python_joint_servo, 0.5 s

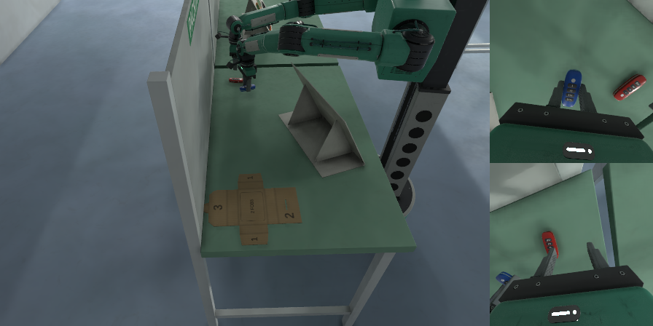R joints 74 19 -80 51 -104 84 -152, 772 -190 68, 0 1 -100, 4 -100 -1, 62. L joints 93 1 -124 62 109 -62 85, 686 -13 52, 1 1 -100, 51 -86 -1, 30. Torso joints 661. Base. Camera 445 1394 980, 13 -69 -72, -99 -17 -1
right.servo_j([1.298, 0.335, -1.391, 0.885, -1.823, 1.468, -2.646])
right.gripper.move(0.062)
left.servo_j([1.620, 0.025, -2.163, 1.075, 1.909, -1.087, 1.491])
left.gripper.move(0.030)
torso.move(0.661)
base.move(0.000, 0.000, 0.000)

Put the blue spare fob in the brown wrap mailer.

right.servo_j([1.257, 0.239, -1.416, 0.837, -1.849, 1.413, -2.583])
left.servo_j([1.684, 0.190, -2.136, 1.245, 1.865, -1.102, 1.017])
left.gripper.move(0.018)
torso.move(0.660)
